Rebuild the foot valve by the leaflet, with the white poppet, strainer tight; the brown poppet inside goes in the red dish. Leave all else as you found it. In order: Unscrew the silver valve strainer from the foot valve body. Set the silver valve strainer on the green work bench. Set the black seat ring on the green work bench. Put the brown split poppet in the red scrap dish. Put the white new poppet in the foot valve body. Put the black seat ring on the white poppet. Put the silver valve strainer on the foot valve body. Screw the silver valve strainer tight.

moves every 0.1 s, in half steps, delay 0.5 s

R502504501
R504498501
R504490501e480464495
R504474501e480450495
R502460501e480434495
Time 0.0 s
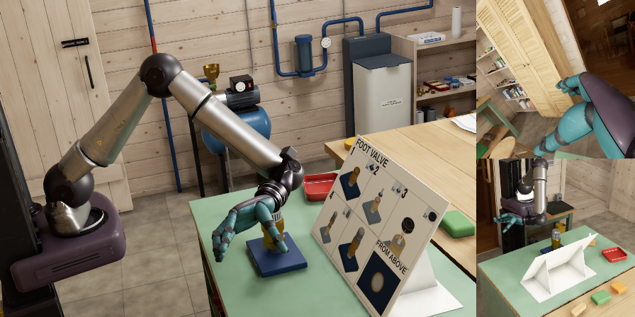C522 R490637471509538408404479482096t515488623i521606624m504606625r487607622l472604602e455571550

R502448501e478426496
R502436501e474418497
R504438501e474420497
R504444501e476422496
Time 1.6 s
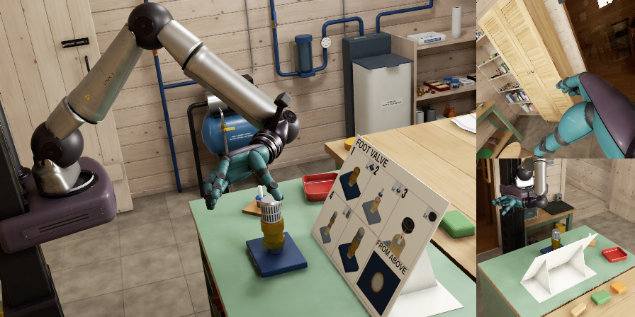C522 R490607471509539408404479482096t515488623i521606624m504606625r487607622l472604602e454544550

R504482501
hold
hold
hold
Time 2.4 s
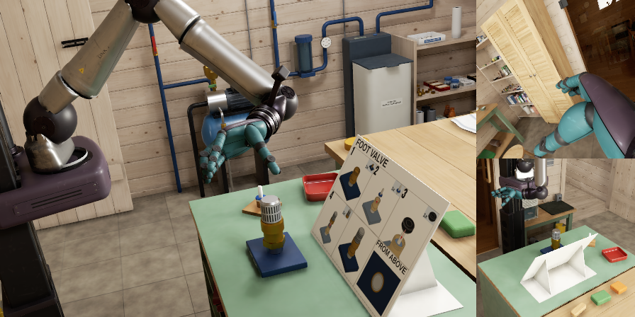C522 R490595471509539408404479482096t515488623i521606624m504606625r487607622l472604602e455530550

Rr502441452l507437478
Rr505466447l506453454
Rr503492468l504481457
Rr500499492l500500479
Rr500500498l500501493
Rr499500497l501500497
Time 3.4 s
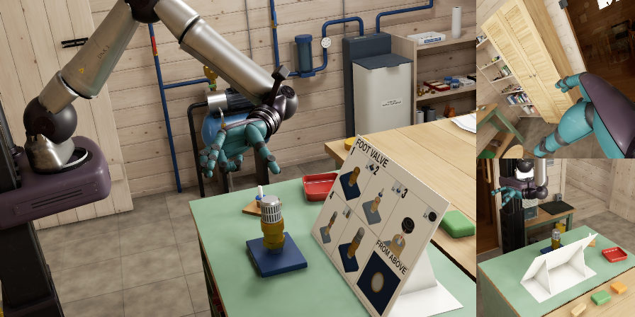C522 R490595471509538408404479482096t515488623i523606624m506606625r491540569l478539562e455529550

R515522477503474518500e472470464
R519530476504466524500e471470460
R523536479505460528500e469468454
R529544484506452529500e466468449
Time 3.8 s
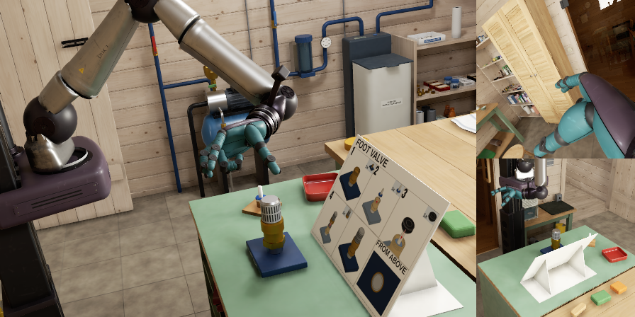C522 R490595470510539408404478480096t515488623i523606624m506606625r490540566l479539559e455529550

R535554493509446533500e463468446
R541562506513438534500e460468442
R544570524516432535500e455466440
R545574544518426537500e450466439
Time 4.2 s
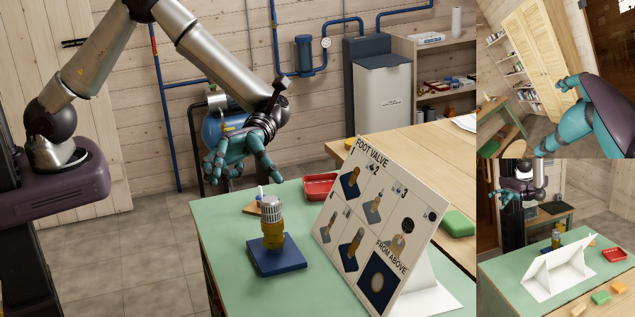C522 R492599467518541411410469468096t515488623i523606624m506606625r490540566l479539559e454529545

R545578567518420537500e448468437
R543578590520416536500e444468436
R534576613520412534500e440468437
R524570634521410532500e436468440
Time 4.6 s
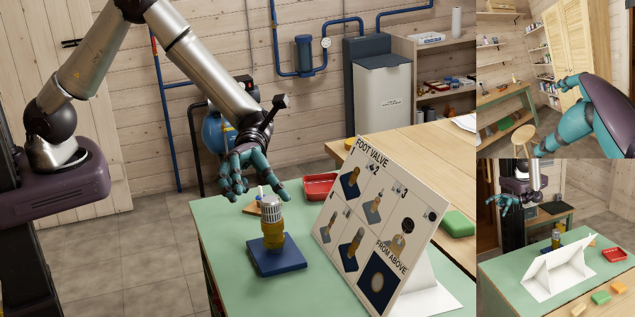C522 R498607465535550421431457442096t515488623i523606624m506606625r490540566l479539559e452527537

R512560652520408530500e433468443
R497550666517408526500e432468446
R482538673514410523500e432470448
R468528672513412519500e431472452
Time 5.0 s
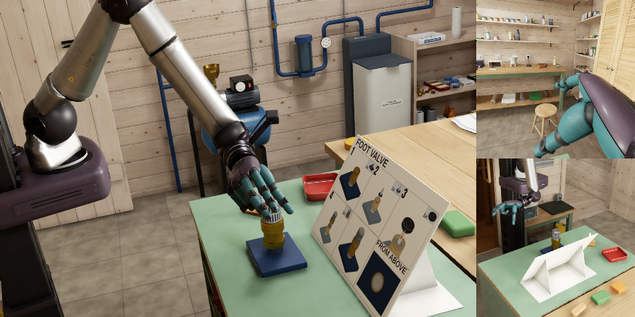C522 R506621475552567448474454415096t515488623i523606624m506606625r490540566l479539559e448525527

R455518665510416516500e430472457
R446510655507420512500e431474460
R440504640507428511500e432476462
R438500624504436507500e435478466
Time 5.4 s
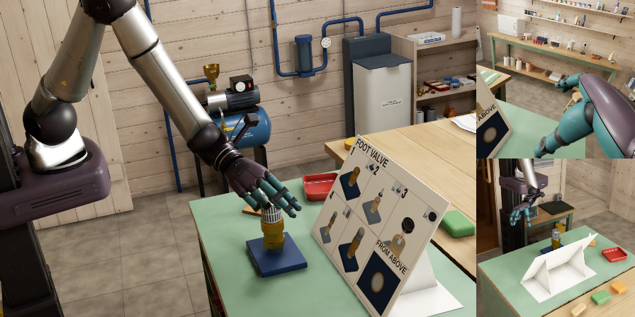C522 R508632501557581486529464411096t515488623i523606624m506606625r490540566l479539559e442523519

R441498605503444505500e438480469
R449498586503452503500e443482474
R459498565501462504500e448482477
R471498545501474502500
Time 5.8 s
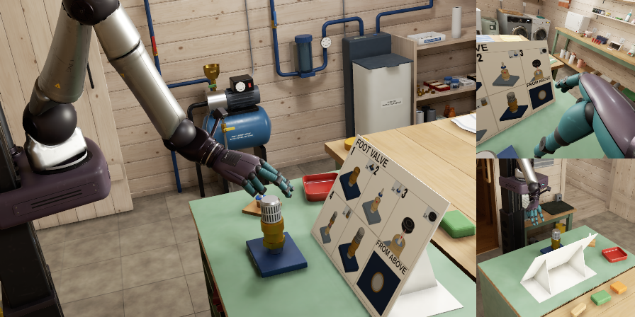C522 R500635530547587517572474435096t515488623i523606624m506606625r490540566l479539559e435521512

R483500527
hold
R502504506500498500500
hold
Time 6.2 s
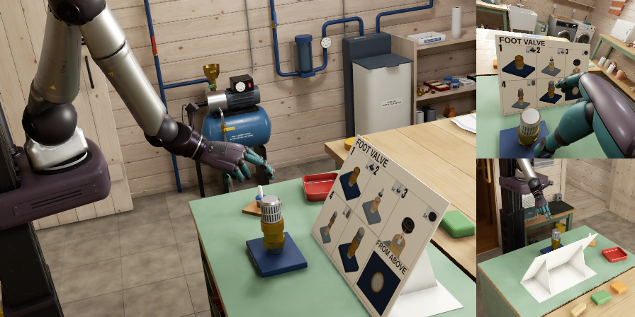C522 R489635550535588533591478464096t515488623i523606624m506606625r490540566l479539559e430520509

hold
hold
hold
hold
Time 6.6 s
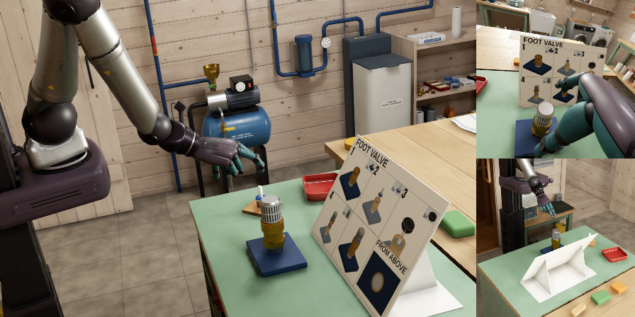C522 R484634556530588536594479474096t515488623i523606624m506606625r490540566l479539559e429519508

R507506502
hold
R507506502
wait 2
R509504504499516502500t500505501i500492501m500494500
R512504505497532503500t500512501i500485501m500488500
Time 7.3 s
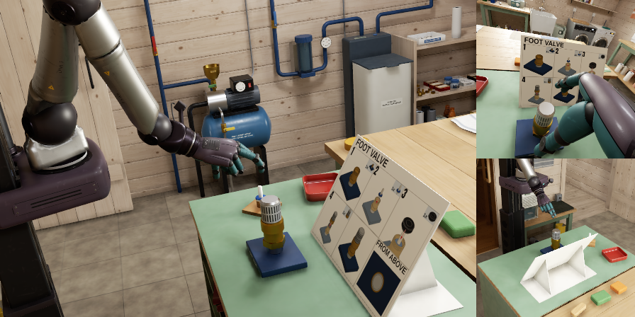C522 R485634556530588537594479475096t515488623i523606624m506606625r490540566l479539559e429520508

R517506508495552505500t500512501i501486501m500488500
R519508507494568508500t500513500i501489500m500488500e527480584
R520508507492578510500t500507500i500496500m500490500e530486589
R520508507493586512500t500506500i500496500m500495500e533494584
R520508507493592512500i499500500m500499500e537504575
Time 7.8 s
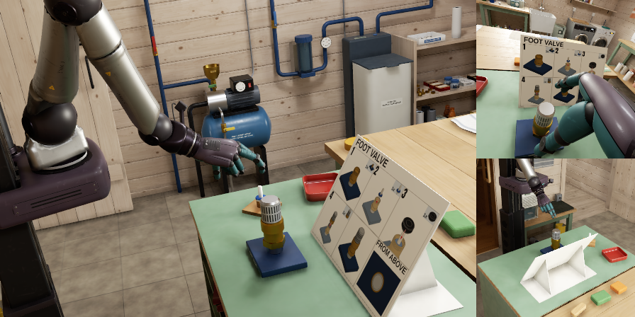C522 R485634556530588536594479473096t515489623i523604625m506605625r490540566l479539559e430520509

R521510509496600516500t500511500i500495500m500497500r500501499l500500499e542518563
R523514510498610517500t500503500i500499500m500498500r500501500l500500501e549532551
R523516510501616520500t500511500i500494500m500493500r500501498l500500499e550540538
R523516510505620519500t500496500i500501500m500499500r500500501l500500501e548548524
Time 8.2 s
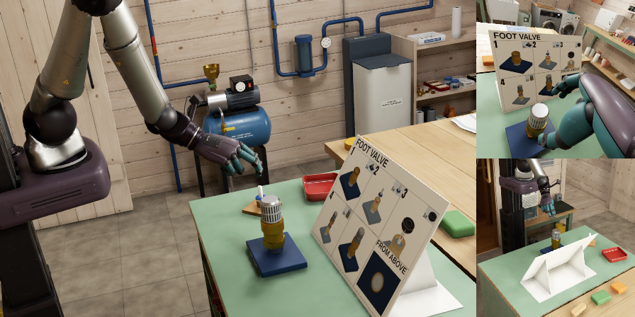C522 R488635556537590522580482442069t515504624i524588626m506589625r490540566l479539559e439519522

R523516510509620518500m500501500e544550509
R525516508510622516500
R526516505514622515500
R528516503516620512500
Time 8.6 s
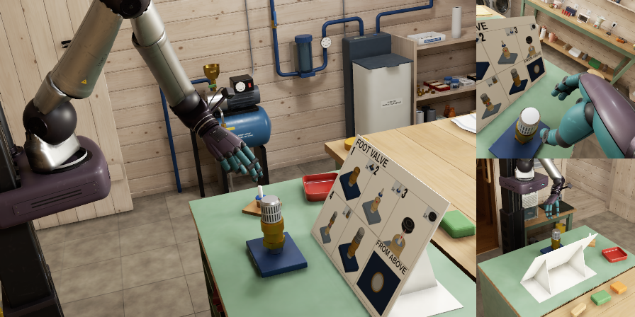C522 R491636556536593499537485408058t515512624i524584626m506586625r490540565l479539559e449525534

R529518500519620507500
R529518500518620504500
R527520499518620499500
R526520497518620497500
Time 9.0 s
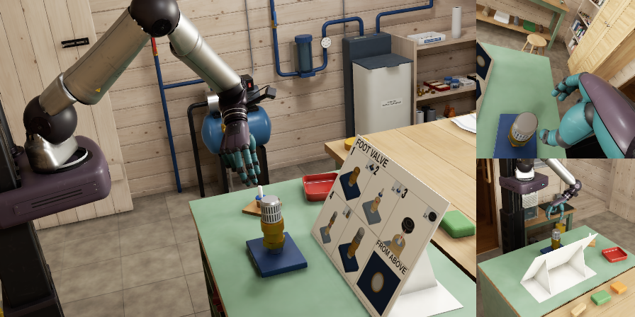C522 R494639556519597483469489405061t515509624i524585626m506585625r490540566l478539560e460537539

R524522498517614495500e473514385
R522522498514606492500e465526360
R518520499511586493500e457526362
R516514498509566494500e454514384
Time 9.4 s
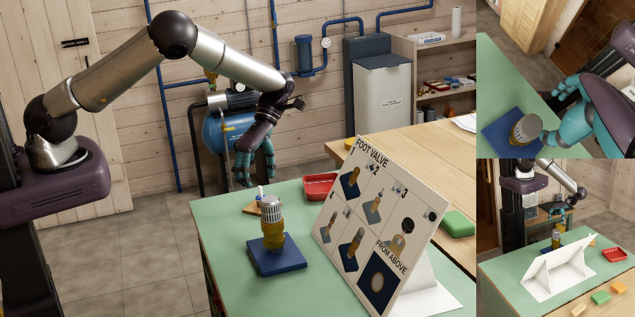C522 R497641557502599486415494448062t515508624i524585626m506586625r490540566l478539560e467548536

R511508501505540495500e461500417
R509506502e467486445
hold
hold
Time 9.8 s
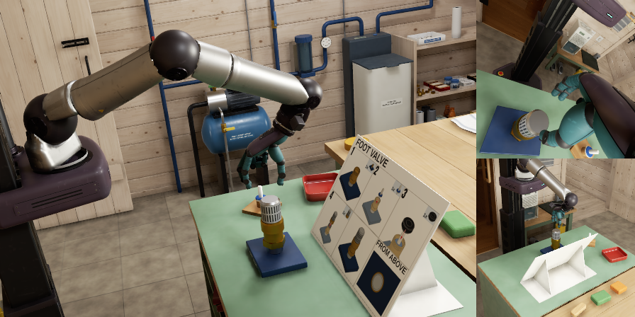C522 R500645557497600496401498513062t515508624i524585626m506586625r490540566l478539560e467557522

hold
R504518501t500502500i500498500m500498500e478494464
R506532498t500506500m500497500r500500499l501500499e480512458
R506546498t500501500i500501500m501500500r500500499l501500500
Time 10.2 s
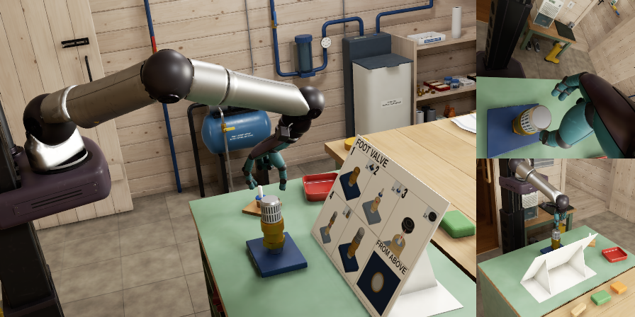C522 R501646557500600500409500541062t515508624i524585626m506586625r490540566l478539560e464562511

R508550500t500508500i500497500m500496500l500500499
R506550500t500498500i500499500m501500500r500500501l500500501
R505548503t500498500i500499500m500499500l500500501
R505540503m500501500l501500500
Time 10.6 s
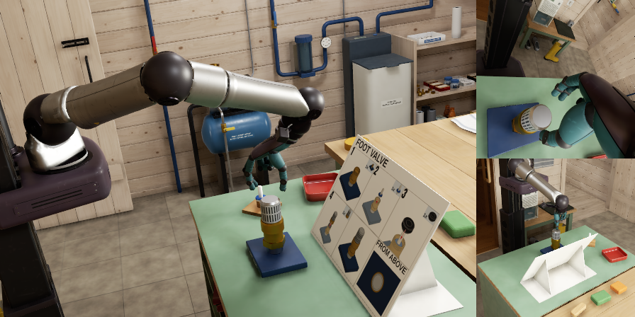C522 R501647557500600500409500542060t515509624i524584626m506585625r490540566l478539560e464563510

R505532503
R505520503502500499500
hold
hold
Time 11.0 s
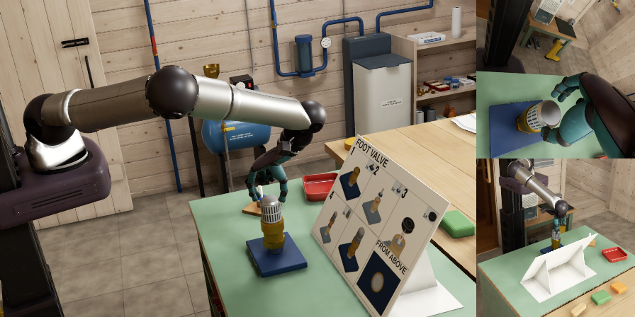C522 R502655556500600500409500542054t515513625i524583626m507582625r490540566l479539560e465569509

hold
Rt500505500i500495500m500495500
hold
Rt500505500m500495500
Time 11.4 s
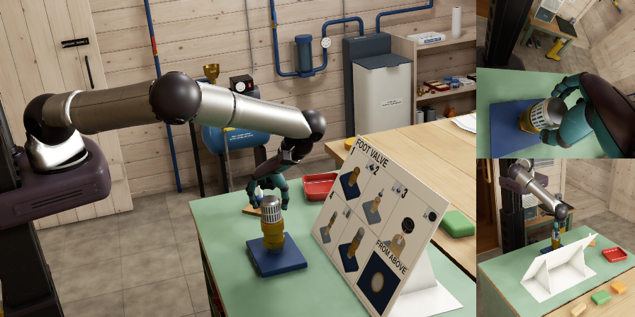C522 R502660556500600500409500542058t515510624i524583626m506583625r490540567l479539560e466573509

Rt500504500i500495500m500495500
Rt500504500i500495500m500495500
Rt500499500i500494500m500495500
Rt500506499i500496499m500497499r500500499
R506504500t501522496i499490498m500490497r500500497l500500498
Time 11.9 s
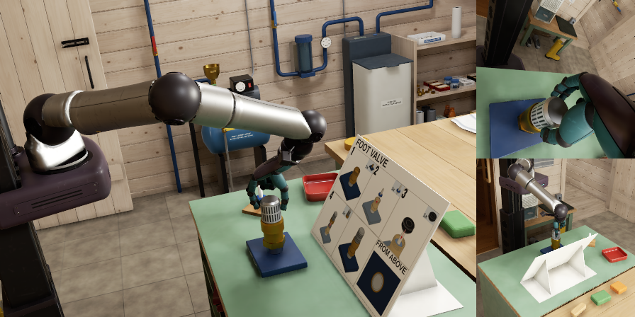C522 R502660556500600501409500542051t515513625i524579626m506579625r490540567l479539560e466573509

Rt503537489i498483496m499484494l500500497
Rt504540487i498481495m499482493r500500497
R505502503500496500500t504540487i498478495m499480493r500500497l501500497
R505502503500488500500i498478494r500500497
R505502503500476500500m500480493r500500497l501501498
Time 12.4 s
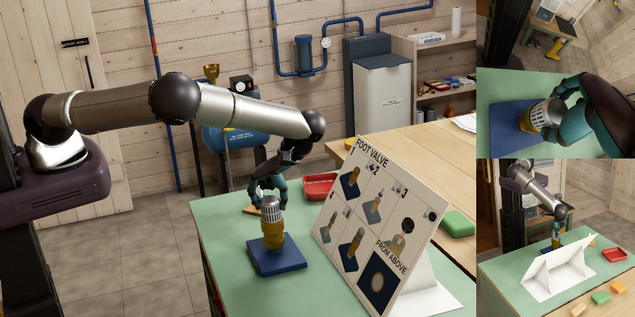C522 R502660556500600501409500542045t515515625i524575626m506575626r490540566l479539560e466573509

R506502500500464500500t504540486r500500497l500500498
R506502500498450501500
R507502502498440501500r500501497l500500498
R507502502500446500500
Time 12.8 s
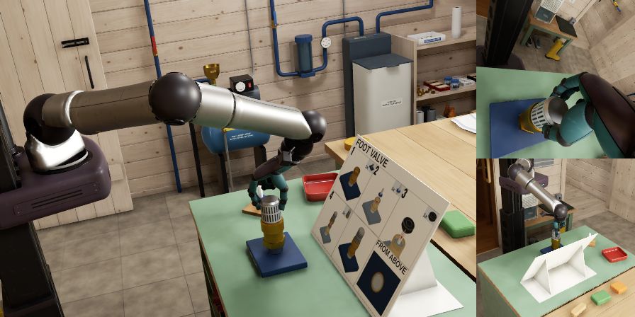C522 R502660556500600501409500541041t515518624i524575625m505574625r490540563l479539556e466573509

R507502502500466500500
Rr500501499l500501499
hold
hold
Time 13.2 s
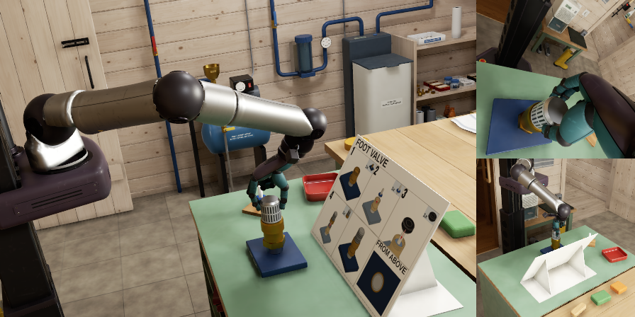C522 R502660556500600501403500524041t515518624i525574625m505574625r490540559l479539554e468573513

R504504501500454500500r499501499l500501499
R504502501500410500500
R504502501500376500500
R505502503498366501500
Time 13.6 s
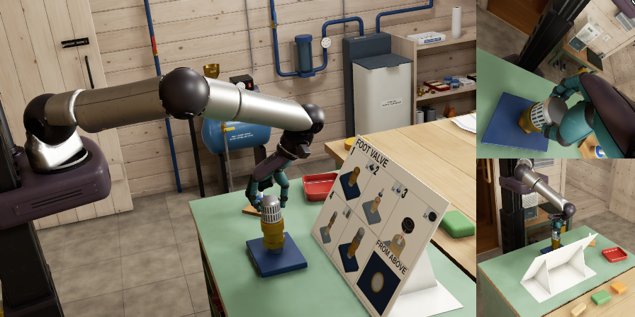C522 R502660556500600501400500500041t516518624i525574625m505574625r490541557l479540552e470573517

R505502503498364501500
R507502502498364501500
R507502502500364500500e473430478
R507502502500364500500
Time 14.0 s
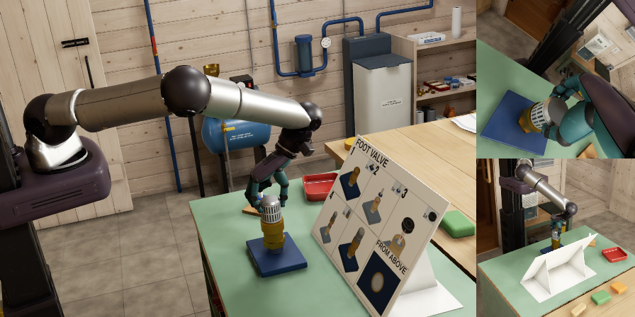C522 R502660556501600501402501478041t515518624i525574625m505574625r490542556l478541551e470572520

R505502503500364500500
R505502503500364500500
R505502503499364498500e442420439
R505502503499364498500
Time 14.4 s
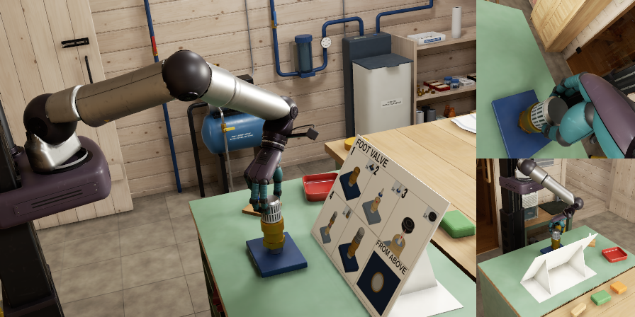C522 R502660556500600501447501415041t515518624i525574625m505574625r490542556l478541551e471565526

R505502503499364498500e426430418
R505502503500364500500
R505502503500364500500e414446409
R503502503500364500500
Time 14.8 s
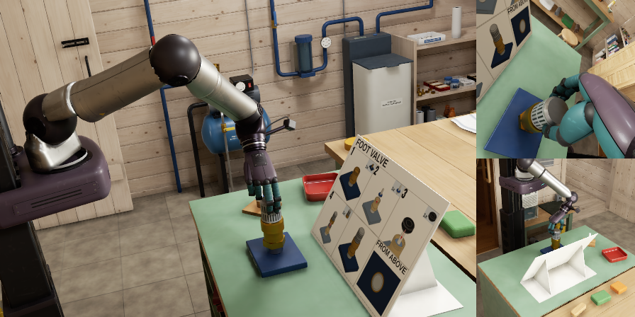C522 R502660556500600501525501403041t515518624i525574625m505574625r490542556l478541551e467556522

R503502503501364498500
R503504503501364498500
R503504503502364499500
R503504503500364500500
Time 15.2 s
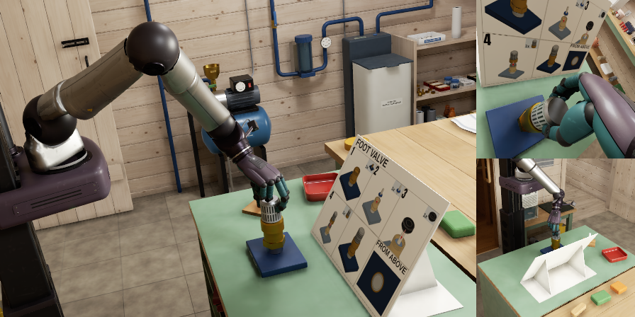C522 R502660556500600500587500451041t515518624i525574625m505574625r490542556l478541551e458547512

R503502503500364500500e484500479
R502504501502364499500
R504504501502364501500
R504504501502364501500
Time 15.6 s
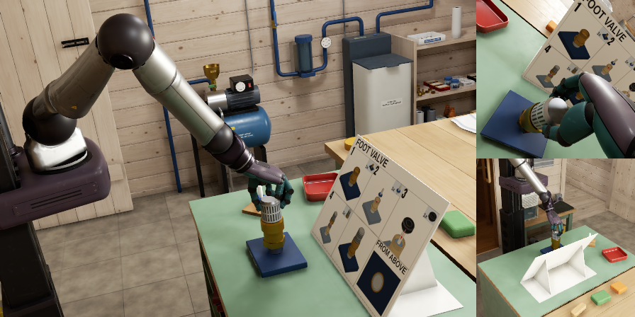C522 R502660556500600500596500529041t515518624i525574625m505574625r490542556l478541551e449541503

R504504501501364502500
R504504501501366502500e539536531
R504504501501366502500
R504504501501364502500
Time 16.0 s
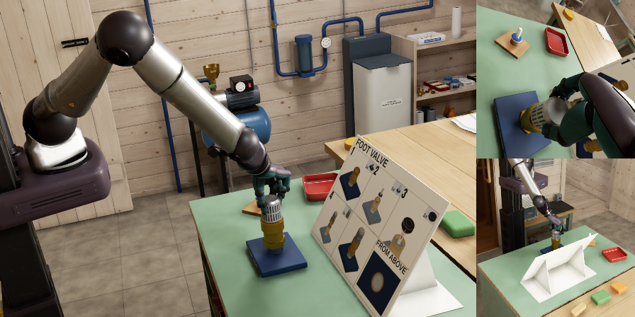C522 R502659556501600499545500589041t515517624i525574625m505573625r490542556l478541551e450541505

R505504503501364502500
R507504502499372502500
R507504502499410502500
R507504502499452502500
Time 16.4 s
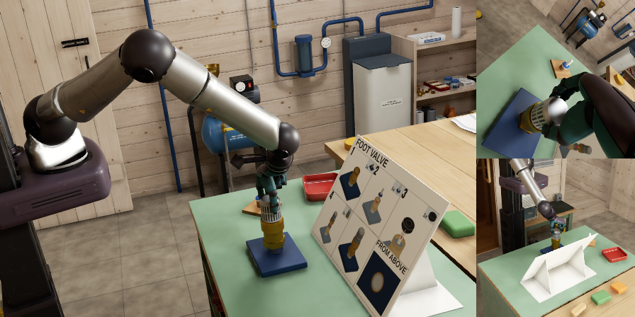C522 R502659556501600500466500594041t515518624i525574625m505574625r490542556l478541551e459551509

hold
R507504502500496500500
Ri496478494m501481493r500501500
hold
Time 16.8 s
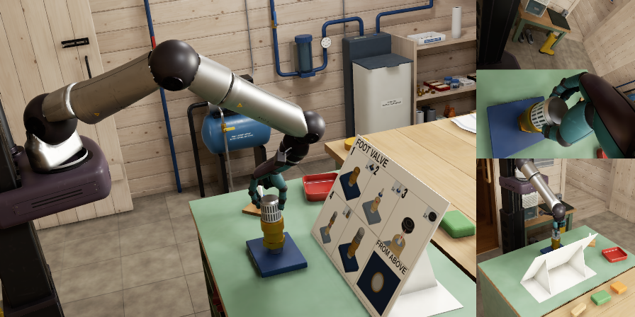C522 R502659556501600501409500542041t515518624i525574625m505574625r490542556l478541551e468560521

R506504500500502500500t502521495i498489498m500490497
R506504500500504500500t500501500i501500500m499500500r500499500
R506504500500510500500t500498500i501502500m499502500
R505504503500516500500t500496500i501504500m500504500
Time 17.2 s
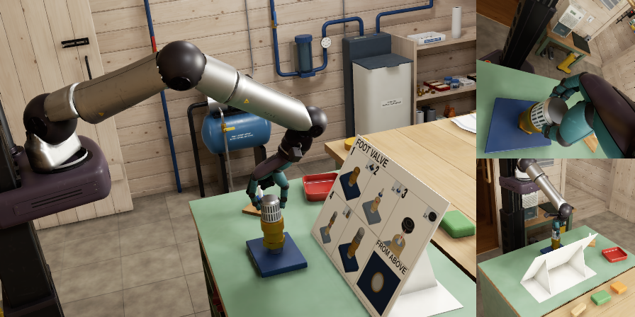C522 R502659556500600500402500522041t515518624i525574625m505574625r490542556l478541551e469561525

R505504503501540502500t501491500i500508500m500508500r500499502l500499501
R505504503501576502500t501493500i499508500m500508500l501498505
R504504501500608500500t500497500i499503500m500503500r500499506l500499504
R504502499500626500500t500502500i499499500m501500500r500499504l500499503
R504500501500632500500l500500502
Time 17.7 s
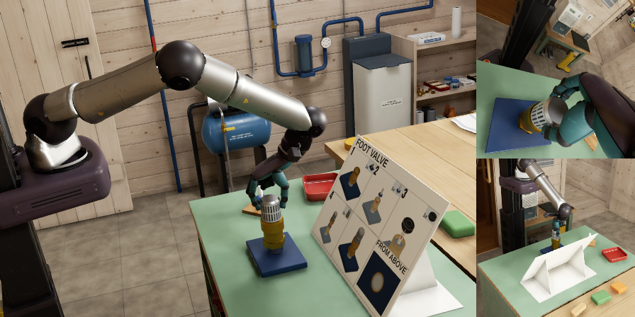C522 R502659556500600500403500524045t515516624i525576625m506576625r490542556l478541551e469561525

R504500501502634501500r500500502
R504502501502634499500m500499500r500500502l501500502
R504502501502634499500r500500502
R502502499500632500500r500500502l500500502
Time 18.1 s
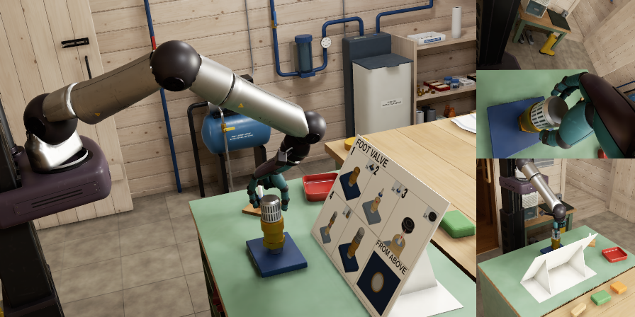C522 R502660556500600500418500557060t515509624i524584625m506584625r490541559l478540554e466559518

R502502499500632500500r500500502l500500502
R502504499500634500500r500500502
R502504499500634500500
R500504500498634501500e462488465
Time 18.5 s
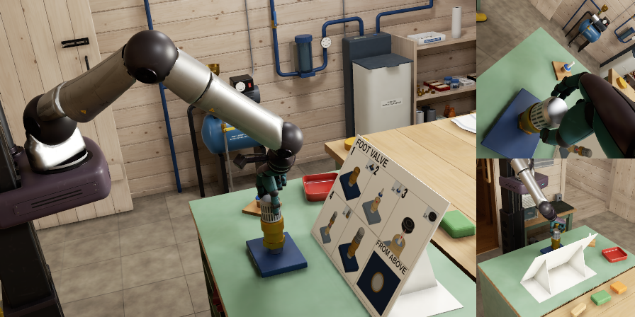C522 R502659556500600500482500598056t515511624i524582626m507582625r490540563l478539557e457550507

R500502500498632501500
R499504498499632502500
R500504500498632501500e522518513
R500502500498634501500
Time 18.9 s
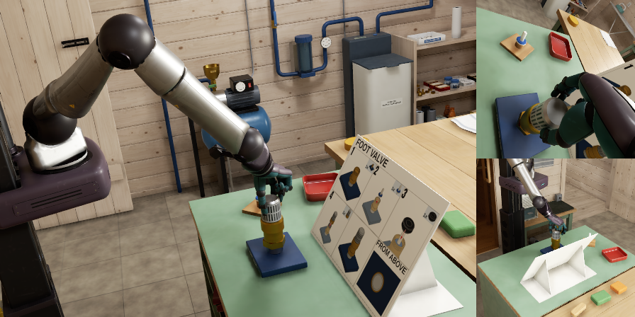C522 R502659557500600501556499583056t515511624i524582626m506582625r490540565l478539559e449541503

R501502502498634501500e544520548
R502502501498634501500
R501504502496632501500
R501502504497632503500e536528550
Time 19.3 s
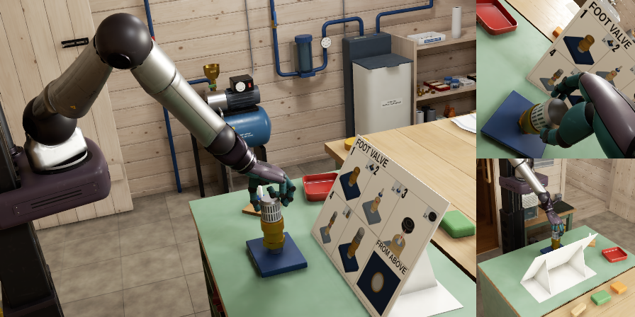C522 R502659556500600501598500519056t515511624i524582626m506582625r490540566l478539559e450542503

R501502504497632503500
R502502506499634502500
R503502505499632502500e519534518
R503504505499632502500
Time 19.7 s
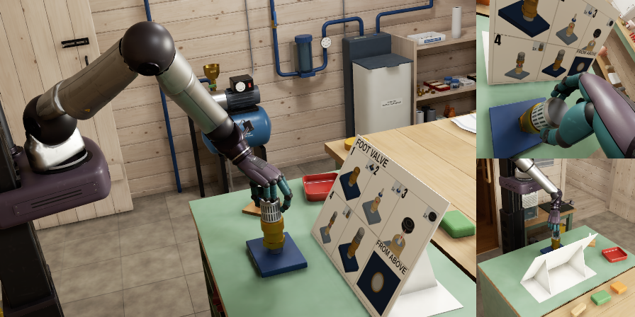C522 R502659556500600502582501443056t515511624i524582626m506582625r490540566l478539559e459548512

R503504505499632502500
R503504505501632502500
R505504503501632502500
R507502502501632502500e487520445
